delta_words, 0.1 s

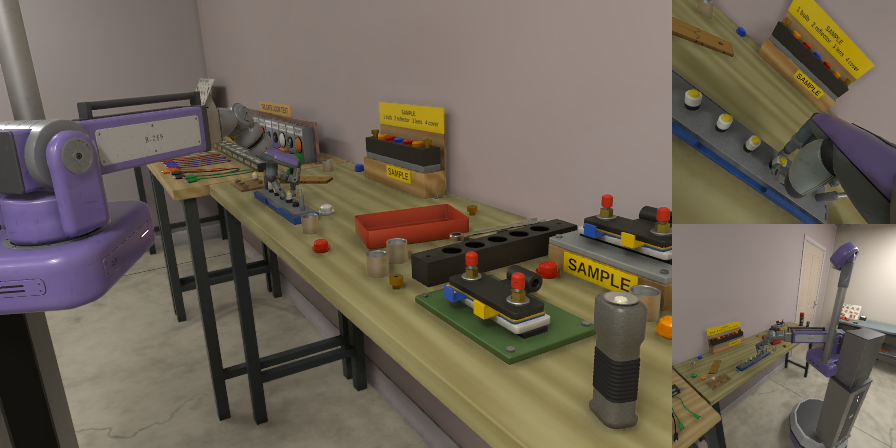R -152 337 1411, 1 100 1, 91 -1 41, 0, tips 16 38 121, 16 62 122, 7 33 71, -8 29 64, -17 31 57. Base. Camera 387, -2 29 96, 100 8 0

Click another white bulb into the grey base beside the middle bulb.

R down 11 tipaway 0t504537478i508461480m499500500r500500498l501500501
